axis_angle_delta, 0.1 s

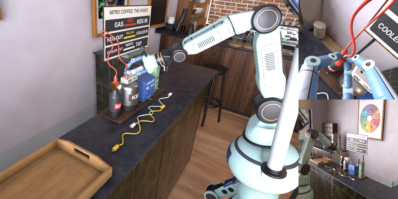R 600 177 1181, 83 30 -47, 32 -95 -3, 8, tips 0 -26 146, 6 1 147, -5 2 147. Base. Camera 100 996 1538, 37 -81 -46, -88 -46 9

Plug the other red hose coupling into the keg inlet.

position: 2.3 -3.8 0.9; rotation: -0.21 -0.96 0.20 9.9; gripper: 2.1; thumb: 0.0 1.7 -0.7; index: -2.5 -1.1 -1.8; middle: 2.5 -1.3 -1.9
